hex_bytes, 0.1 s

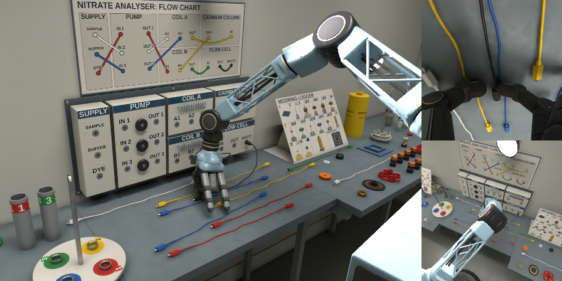R -9 643 1090, -13 98 -12, 44 -6 -90, 16, tips 0 -21 157, 30 125 156, 0 19 160, -30 125 157. Base. Camera 652, 1 37 93, 100 -3 0

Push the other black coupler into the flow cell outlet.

800800800800800800E4B800800800800800800800800800800800800800800800
